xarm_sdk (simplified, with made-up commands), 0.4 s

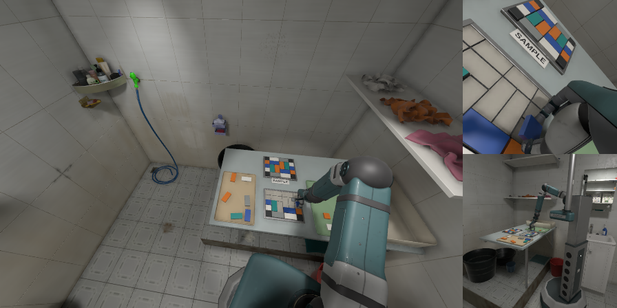R 557 61 904, -19 -16 -97, 93 28 -23, 16, tips 15 25 125, 16 69 125, 7 44 68. Base. Camera 8 213 1790, 58 34 -74, 50 -86 0
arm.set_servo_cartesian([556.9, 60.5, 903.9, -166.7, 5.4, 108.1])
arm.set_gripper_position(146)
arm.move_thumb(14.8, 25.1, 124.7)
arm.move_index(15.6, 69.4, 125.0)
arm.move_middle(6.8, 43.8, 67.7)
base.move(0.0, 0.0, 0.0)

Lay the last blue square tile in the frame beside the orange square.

arm.set_servo_cartesian([559.2, 59.5, 890.6, -166.1, 5.0, 107.2])
arm.set_gripper_position(10)
arm.move_thumb(15.1, 29.0, 124.0)
arm.move_index(16.0, 65.5, 124.2)
arm.move_middle(6.8, 43.8, 67.9)
